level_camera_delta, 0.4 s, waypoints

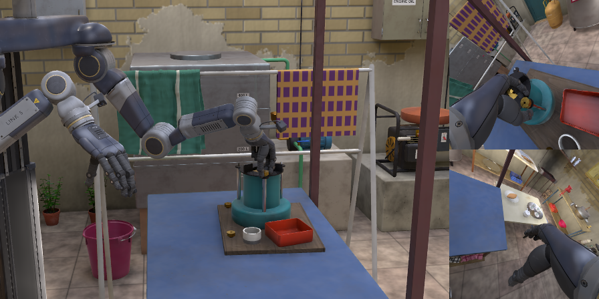R -253 404 1225, 0 100 0, 88 0 -48, 96, tips 15 -12 123, 21 106 124, 4 106 125, -13 107 122, -28 104 102. L 121 531 1739, -1 100 0, -46 0 -89, 32, tips 15 -23 124, 24 -70 126, 7 -71 125, -9 -40 64, -21 -39 57. Base. Camera 735, 0 26 97, 100 1 0

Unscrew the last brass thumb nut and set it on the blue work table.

R500500500500500500500 L500500501500601500500t500500500i500500500m500500500r500500501l500500502 B500500500
